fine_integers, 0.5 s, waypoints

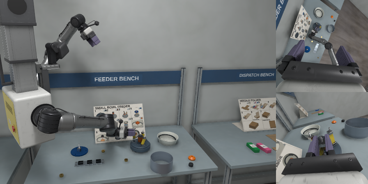R 683 -107 137, 74 -68 0, -68 -74 0, 19. L 470 45 803, 50 -32 -80, -27 -94 20, 94. Base. Camera -278 -1267 922, 62 72 -29, 76 -65 2
68275,-10726,13650,17921,-7032,17872,1934,46959,4530,80298,27321,-2945,8140,9400,0,0,0

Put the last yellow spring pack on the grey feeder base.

68279,-10737,12411,17913,-7037,17879,0,46965,4526,80313,27320,-2946,8143,9400,2,2,1
